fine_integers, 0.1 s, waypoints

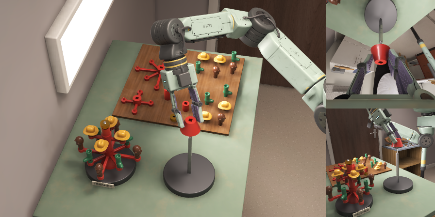R 616 241 253, -39 38 -84, -70 -72 0, 41. Base. Camera 300 1208 1320, 26 -65 -71, -93 -36 -2
61608,24110,25317,-26148,10657,7749,4082,0,0,0

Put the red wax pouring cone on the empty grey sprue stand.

61406,23852,23442,-26146,10661,7757,3191,26,45,0
